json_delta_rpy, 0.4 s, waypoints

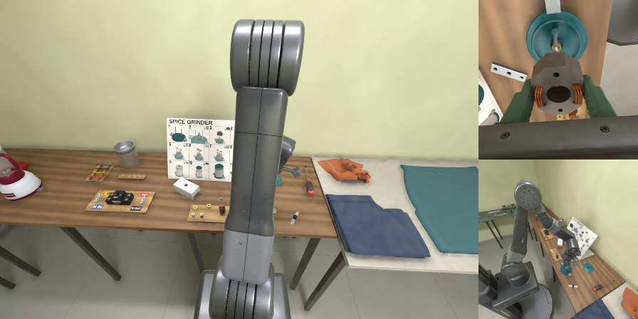R 439 -61 133, 0 24 -97, -100 1 0, 54. Base. Camera -83 3 738, 76 3 -64, 4 -100 0

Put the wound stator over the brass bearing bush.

{"arm": {"position": {"x": -0.7, "y": -0.5, "z": -21.8}, "rotation": {"roll": 0.0, "pitch": -0.4, "yaw": 0.5}, "grip": 0.41}, "base": {"forward": 0.1, "left": 0.0, "turn_left": 0.0}}
